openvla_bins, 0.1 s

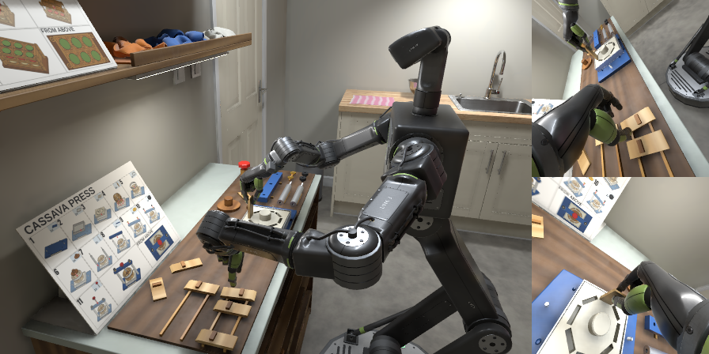R -52 78 1276, -7 91 41, -95 -18 26, 0, tips 16 37 124, 16 55 126, 7 45 63, -10 43 56, -22 42 51. L -75 249 965, -1 92 40, -17 39 -91, 25, tips 15 -19 124, 15 -74 126, 6 -43 74, -10 -40 66, -21 -40 59. Base. Camera 699, 0 -91 -40

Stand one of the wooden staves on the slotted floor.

128 128 128 128 128 128 0 128 125 129 127 132 130 128 128 128 128 128 128 128 128 128 128 136 131 128 128 128 65 128 128 128 128 128 128 128 128 128 128 128 128 128 128 128 128 128 128
